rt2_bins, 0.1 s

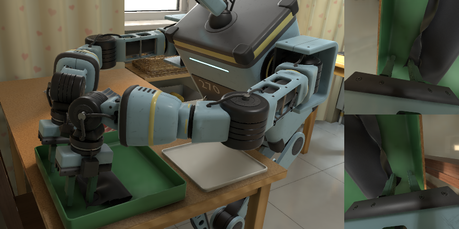R 660 -21 23, 17 0 -99, 98 -12 17, 31. L 674 125 22, 17 -2 -99, -98 12 -17, 35. Base. Camera 919 730 506, -58 -71 -40, -78 62 5

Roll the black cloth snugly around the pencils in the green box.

0 128 129 127 127 127 128 196 129 127 128 129 126 128 194 128 128 128
